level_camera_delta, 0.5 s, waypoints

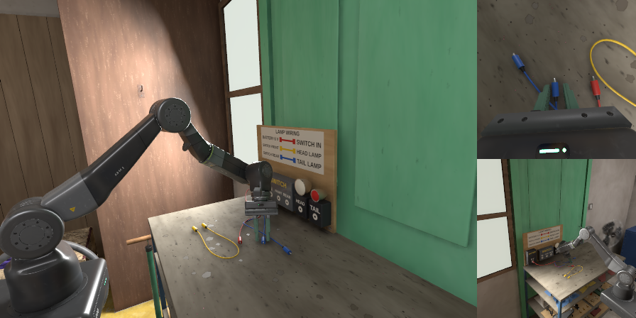R 53 434 791, -4 90 -42, -100 0 9, 26. Base. Camera 450, -1 20 98, 100 7 0

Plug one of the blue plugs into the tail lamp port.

R500500499500500500474 B500500500
